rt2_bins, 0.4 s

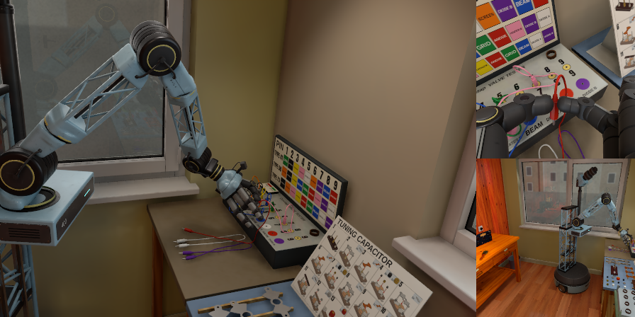R 757 244 948, 83 -6 -55, -20 -96 -20, 4, tips 0 -15 158, 30 102 174, 0 12 160, -30 95 176. Base. Camera 609 -1118 1631, 4 93 -35, 100 -2 8

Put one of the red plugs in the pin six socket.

0 158 114 134 87 61 113 255 128 128 128 128 128 128 128 128 128 128 128 128 128 128 128
